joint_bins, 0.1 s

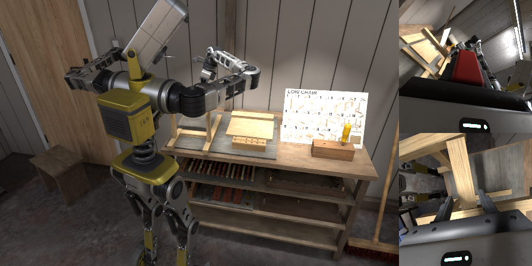R joints 91 22 -83 84 -75 83 -45, 460 -4 1076, -11 33 -94, 95 30 -1, 58. L joints 27 79 -17 91 -15 71 -33, 435 312 1225, 26 -96 -1, -68 -20 71, 42. Torso joints 471. Base. Camera -649 -688 1620, 71 46 -53, 51 -86 -4

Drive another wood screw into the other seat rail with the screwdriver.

128 128 128 128 128 128 128 135 128 128 128 128 128 128 128 74 128 128 128 124
